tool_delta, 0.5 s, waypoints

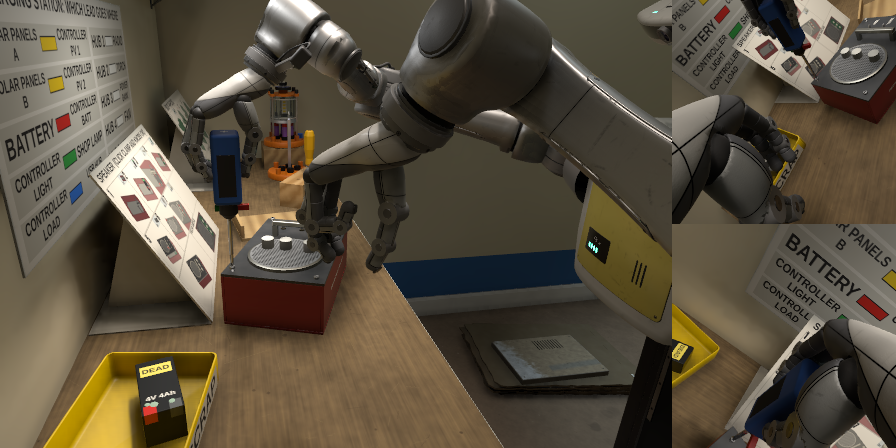R -161 185 690, 0 100 -2, -97 -1 -23, 35, tips 14 23 134, 24 75 135, 7 75 135, -12 74 131. L 22 207 453, 0 100 0, 85 0 -52, 33, tips 15 -26 134, 26 -76 135, 7 -76 135, -11 -44 71. Base. Camera 1271, 1 36 93, 100 -2 0

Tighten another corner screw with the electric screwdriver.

R500500510500501500486t505545482i498476492m499485495r500493498 L500499500500500501501t500500500i500500500m500500500r500500499 B500501500
